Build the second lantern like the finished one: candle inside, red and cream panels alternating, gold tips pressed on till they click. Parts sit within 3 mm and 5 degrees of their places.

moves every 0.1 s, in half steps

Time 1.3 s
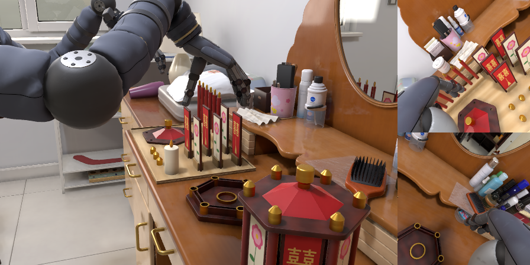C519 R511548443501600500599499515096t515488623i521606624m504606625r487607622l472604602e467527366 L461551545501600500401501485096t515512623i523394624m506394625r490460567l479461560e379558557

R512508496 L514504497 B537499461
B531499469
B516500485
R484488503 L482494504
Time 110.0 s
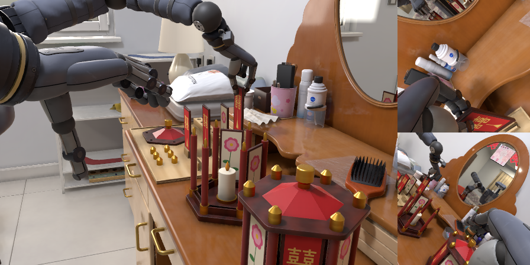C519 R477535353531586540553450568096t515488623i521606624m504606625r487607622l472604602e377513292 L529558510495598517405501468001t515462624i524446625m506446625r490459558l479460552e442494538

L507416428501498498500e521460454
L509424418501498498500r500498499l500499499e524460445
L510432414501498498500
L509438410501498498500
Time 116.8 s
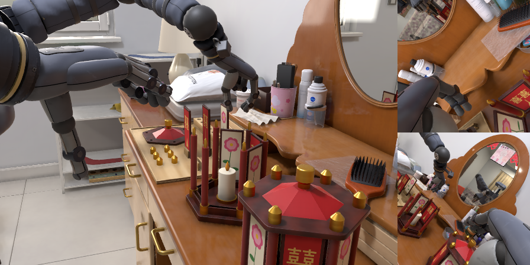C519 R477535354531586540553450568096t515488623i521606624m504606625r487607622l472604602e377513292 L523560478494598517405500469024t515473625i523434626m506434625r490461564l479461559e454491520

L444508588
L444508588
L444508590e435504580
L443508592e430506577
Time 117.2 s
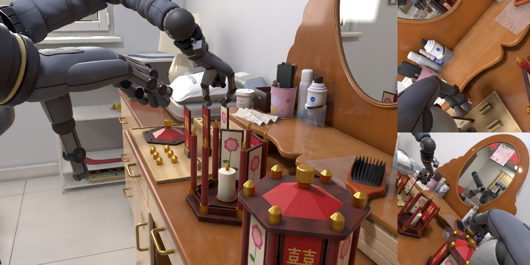C519 R477535353531586540553450568096t515488623i521606624m504606625r487607622l472604602e377513292 L513562495494598517405500469024t515473625i523434626m506434625r490460566l478461560e441492539

L444506590500500500500e424512574
L444508588e420530575
L444510588e414546573
L447518587500498500500
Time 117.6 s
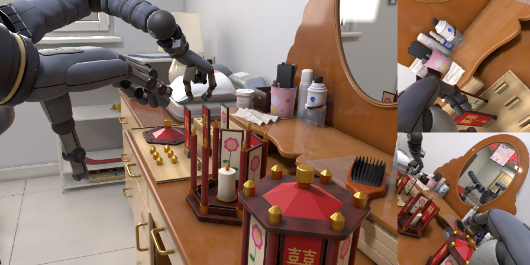C519 R477535353531586540553450568096t515488623i521606624m504606625r487607622l472604602e377513292 L499564516495598517405500469024t515473625i523434626m506434625r490460566l478461560e424498555

L450526580
L466532553
L482532527e473530516
L494522511e491526507
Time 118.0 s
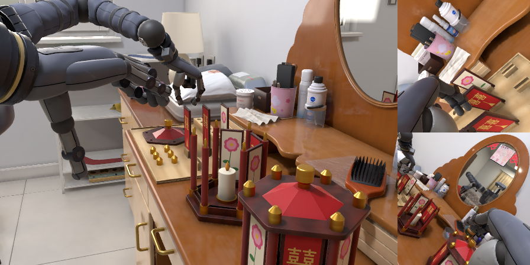C519 R477535353531586540553450568096t515488623i521606624m504606625r487607622l472604602e377513292 L493571527495598517405500468024t515473625i523434626m506434625r490460566l478461560e411506562

Le497512503
hold
hold
hold
hold
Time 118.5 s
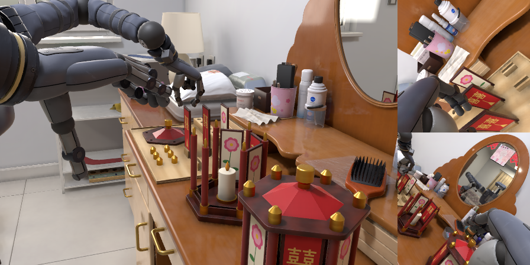C519 R477535353531586540553450568096t515488623i521606624m504606625r487607622l472604602e377513292 L493571527495598517405500468024t515473625i523434626m506434625r490460566l478461560e411507563

L503518499t500498500i500501500m500501500
L503534499t501493498i500503499m500503499l500500499
L500540500t500496500i500504500m500503500l501500500
L499534502498502499500t500497499i500502499m500501499
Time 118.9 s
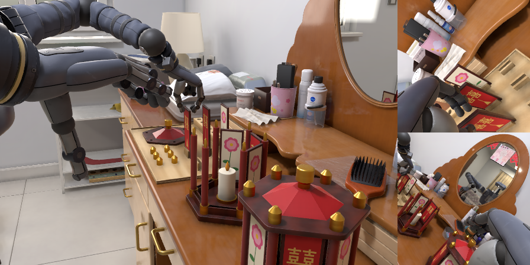C519 R477535353531586540553450568096t515488623i521606624m504606625r487607622l472604602e377513292 L493577527495598517405500468017t515468624i523436625m506436625r490460566l479461559e412509562

L500520500t500493498i500504499m500503499r500499498l500500498
L500506500500500500500t500499500i500501500m500501500r500500501l500501500
Lt500495499i500503500m500503500r500500499l500500499
Lt501492498i499505499m500505499r500500497l500499498
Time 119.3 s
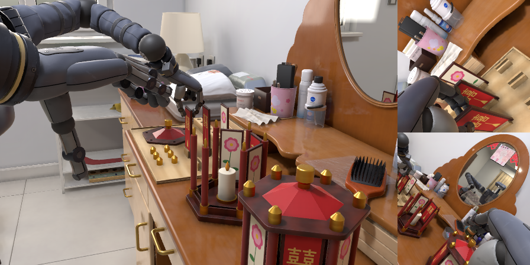C519 R477535353531586540553450568096t515488623i521606624m504606625r487607622l472604602e377513292 L493579527495599516405500469011t515465623i523439625m506438625r490460565l479461559e413510562

Lt500501500i500499500m500500501r500500501l500500501
Lt500506502i501498501m500499501
Lt499508502i501497501r500500502l500500502
Lt500504501
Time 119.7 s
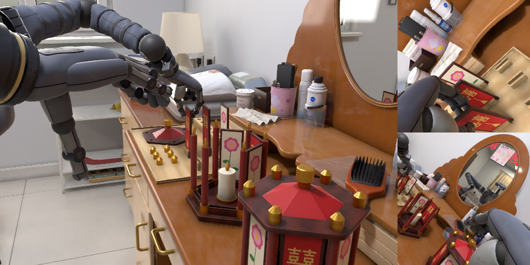C519 R477535353531586540553450568096t515488623i521606624m504606625r487607622l472604602e377513292 L493579527495599516405500469013t515467624i524439625m506439625r490460566l478461560e413510562

Lt500496500i500505500m500505500
Lt500495500
Li500506500m500505500
Lt500496500i500505500m500505500
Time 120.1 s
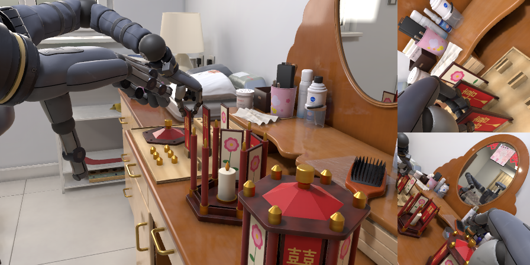C519 R477535353531586540553450568096t515488623i521606624m504606625r487607622l472604602e377513292 L493579527495599516405500469005t515464624i524443626m506444625r490460566l478461560e413510562

Lt500498500i500506500m500505500
Lt500499499i499502499m500501499
Lt501492497i499503498m500502498r500500499l501500499
Lt502485495i498505497m499504497r500500497l501500497
